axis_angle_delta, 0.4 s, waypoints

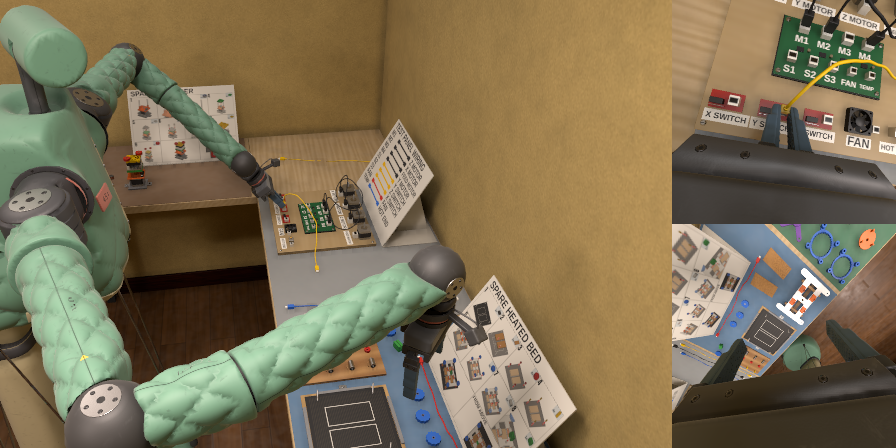R 728 -596 433, 0 0 -100, -65 -76 0, 110. L 609 581 44, 59 0 -81, -1 -100 -1, 11. Base. Camera 424 -1307 1246, 17 81 -56, 98 -19 2

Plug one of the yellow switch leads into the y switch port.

right position: 0.0 0.1 0.0; rotation: -0.12 0.12 0.99 0.8
left position: -0.2 0.1 -1.2; rotation: -0.74 0.66 -0.11 1.0; gripper: 0.0
base: 0.0 0.0 0.0
